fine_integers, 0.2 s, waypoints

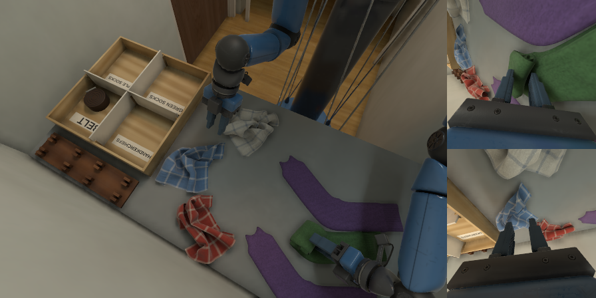R 389 -295 146, 40 -9 -91, 23 97 0, 30. L 582 87 35, -26 -64 -73, 28 67 -69, 31. Base. Camera 660 -139 731, -33 -17 -93, -36 93 -4
38910,-29517,14588,3100,27082,-619,3007,58227,8745,3518,-5398,-27461,10899,3093,0,0,0

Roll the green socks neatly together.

38910,-29526,14584,3101,27082,-618,3007,58591,9651,3658,-5421,-27638,10519,3243,-1,0,-3
